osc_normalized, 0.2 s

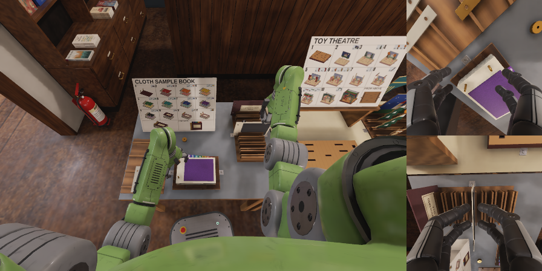R 523 -403 974, 0 0 -100, -99 16 0, 12, tips 19 -14 146, 18 14 146, -18 14 146, -18 -14 146. L 393 71 892, -1 -2 -100, 59 -80 1, 93, tips 18 59 147, 18 -50 147, -18 -50 147, -18 51 147. Base. Head -10 60. Camera 99 -13 1651, 49 -9 -87, -17 -98 0

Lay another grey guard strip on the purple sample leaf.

[0.000, 0.000, 0.000, 0.000, 0.000, 0.000, 0.81, 0.000, 0.000, 0.000, 0.000, 0.000, 0.000, 0.000, 0.000, 0.000, 0.000, 0.000, 0.000, 0.041, 0.237, -0.013, -0.002, -0.011, -0.358, -0.19, 0.000, -0.039, 0.005, 0.000, 0.044, 0.000, 0.000, 0.044, 0.000, 0.000, -0.044, 0.000, 0.000, 0.000, 0.000, 0.000, 0.000]
